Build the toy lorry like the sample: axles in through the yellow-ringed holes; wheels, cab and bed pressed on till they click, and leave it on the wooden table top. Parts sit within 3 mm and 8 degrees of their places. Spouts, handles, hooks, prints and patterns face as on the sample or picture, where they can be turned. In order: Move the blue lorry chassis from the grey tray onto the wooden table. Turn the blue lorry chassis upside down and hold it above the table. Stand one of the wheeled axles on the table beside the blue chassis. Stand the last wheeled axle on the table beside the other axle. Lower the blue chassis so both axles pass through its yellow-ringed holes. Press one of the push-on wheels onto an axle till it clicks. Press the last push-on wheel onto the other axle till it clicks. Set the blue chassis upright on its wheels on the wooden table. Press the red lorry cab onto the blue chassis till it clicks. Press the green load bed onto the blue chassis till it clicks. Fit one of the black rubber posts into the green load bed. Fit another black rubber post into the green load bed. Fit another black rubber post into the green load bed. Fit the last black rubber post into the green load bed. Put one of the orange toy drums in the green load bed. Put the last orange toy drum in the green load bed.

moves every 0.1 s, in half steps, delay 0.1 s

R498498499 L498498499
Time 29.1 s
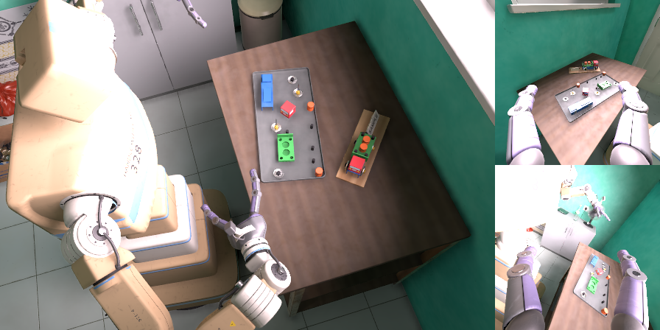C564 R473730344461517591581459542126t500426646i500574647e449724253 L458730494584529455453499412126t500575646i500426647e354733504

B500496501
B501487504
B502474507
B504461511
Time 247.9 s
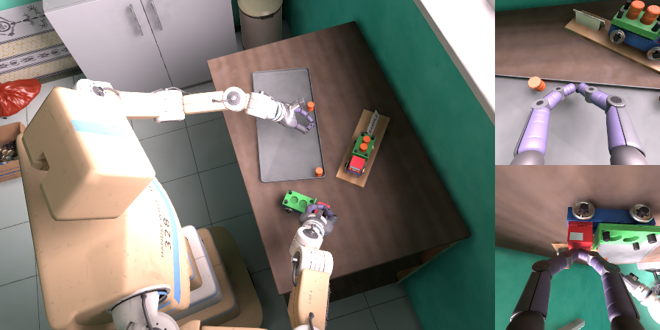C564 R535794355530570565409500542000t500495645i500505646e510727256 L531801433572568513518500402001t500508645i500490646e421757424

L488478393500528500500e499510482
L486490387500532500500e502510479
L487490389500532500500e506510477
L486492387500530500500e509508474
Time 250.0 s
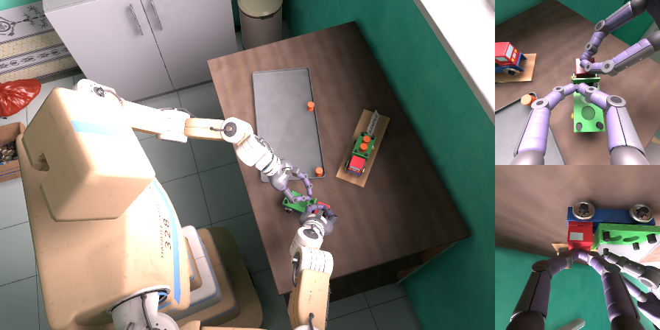C564 R535794355529570565409500542000t500495645i500505646e510727256 L524794366567568469457502410001t500508645i500490646e426761409

L506508494503506489500
L503506497502504493500
L500504500
L498504501
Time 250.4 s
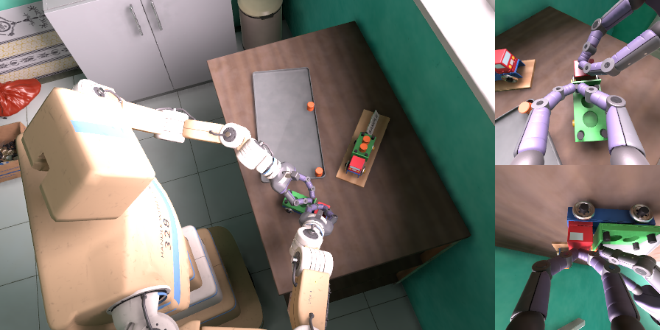C564 R535794355529570565409500542000t500495645i500505646e510727256 L526796365570564468454506411001t500508645i500490646e424762410

L498504501
L498506501t500472483i500543468
L498506499
L498506499
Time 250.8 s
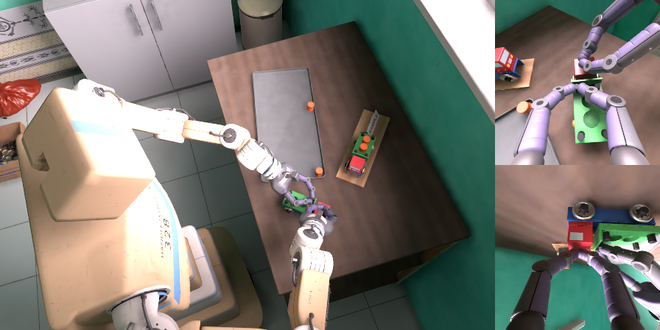C564 R535794355529570565409500542000t500495645i500505646e510727256 L526797365570563468454506411001t500508645i500490646e424762410

L498506499
L498506501
hold
hold
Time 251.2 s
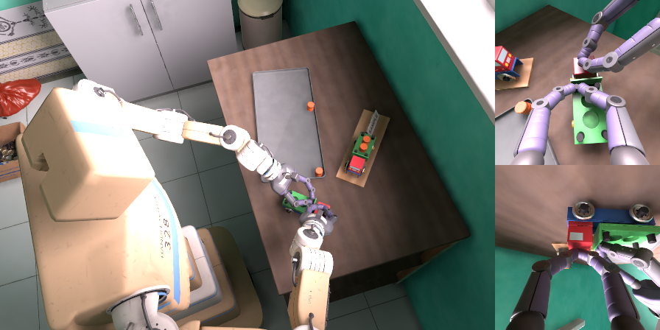C564 R535794355530570565409500542000t500495645i500505646e510727256 L526798365570563468454506411001t500508645i500490646e423762409

hold
L498506501
L498510501
L496512501
L496514501
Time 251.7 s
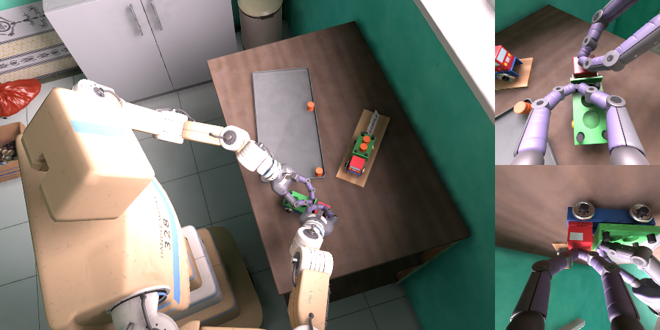C564 R535794355530570565409500542000t500495645i500505646e510727256 L526798365571563467454506411001t500508645i500490646e423762409

L496516501
L496520501
hold
Lt500472482i500542469
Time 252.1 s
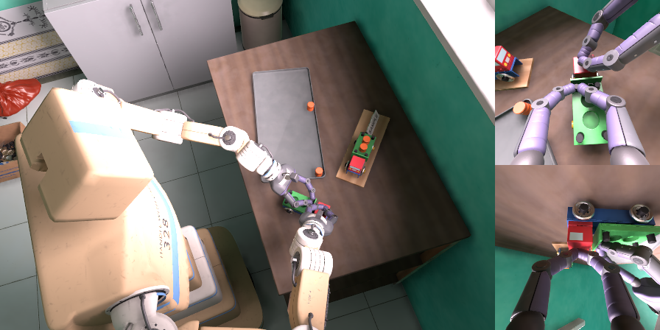C564 R535794355530570565409500542000t500495645i500505646e510727257 L526799365571562467454506411001t500507645i500490646e423762409

L496520501
hold
L496518501
L496510501
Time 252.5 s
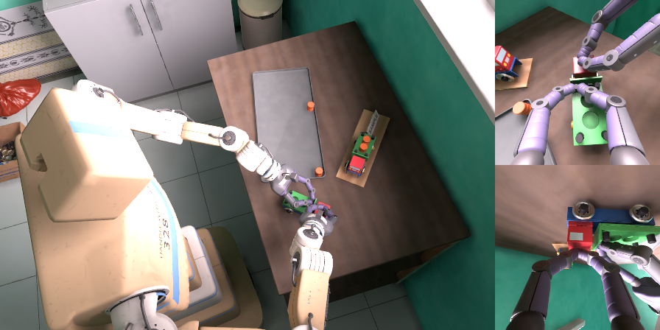C564 R535794355530570565409500542000t500495645i500505646e510727257 L526799365571562467454505411001t500507644i500490646e423762409

L497502503t500478488i500534479
L496498501t500492497i500513495e504496507
L496498501t500501500i500499500
Lt500503500i500497500
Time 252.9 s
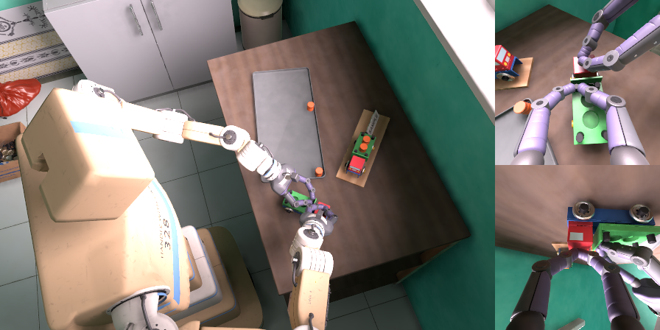C564 R535794355529570565409500542000t500495645i500505646e510727256 L526798365570563468454506411003t500508645i500489647e424762410

Lt500505499i500496499
Lt500507500i500495499
L496496501t500508501i500496500
L496484501t500508502
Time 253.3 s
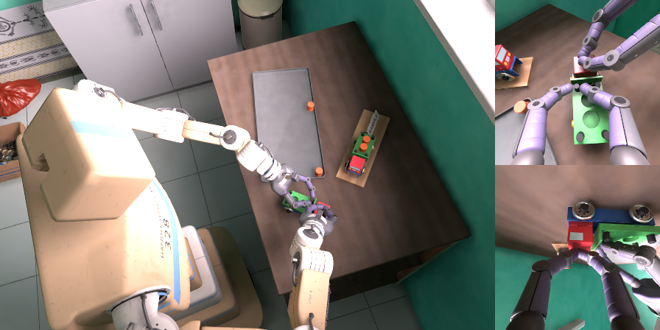C564 R535794355529570565409500542000t500495645i500505646e510727256 L526798365570563468454506411011t500513644i500485646e424762410

L495472504500498500500t500514502i500493501
L497460509499492504500t500508501
L495456518499486511500t500504500
L499456523498484513500t500499500
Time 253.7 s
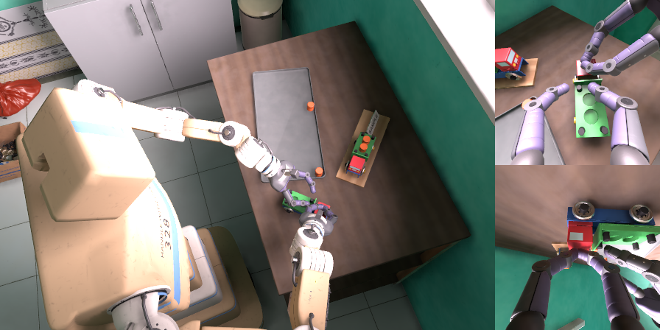C564 R535794355529570565409500542000t500495645i500505646e510727256 L525793366570565470457504410030t500525646i500478647e424762410

L499464523500484513500
L501474516499486509500
L499484511500490506500
L497492505
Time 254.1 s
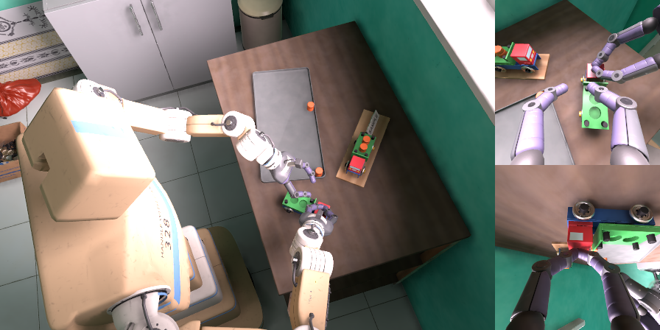C564 R535794355529570565409500542000t500495645i500505646e510727256 L525787371568570477467501406030t500524646i500477647e428760409

hold
L498496501
hold
hold
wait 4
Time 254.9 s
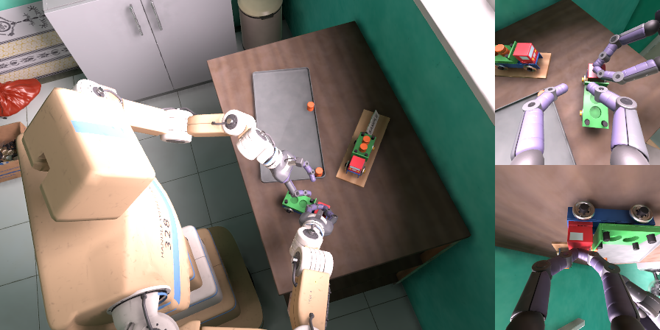C564 R535794355529570565409500542000t500495645i500505646e510727256 L525786371567571477468501405030t500524646i500477647e429760408

L499508490500504500500t500494500i500506500
L500516479500510500500
L499522475500512500500t500494500
L501522477500512500500t500494500i500506500
L500526481500510500500t500495500i500506500
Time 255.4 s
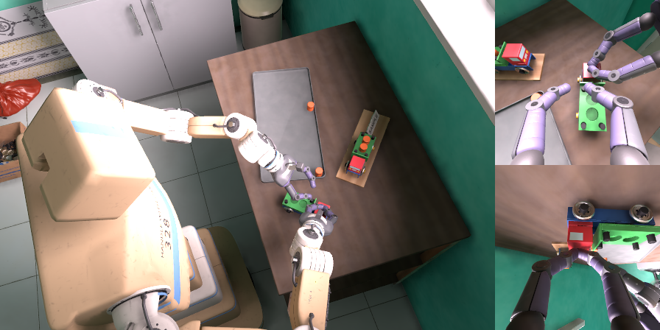C564 R535794355529570565409500542000t500495645i500505646e510727256 L525789368566571474463501407019t500518646i500482647e429760407

L503522489t500494500i500506500
L501516496t500494500i500506500
L499510498t500494500i500506500
L498508501t500494500i500506500
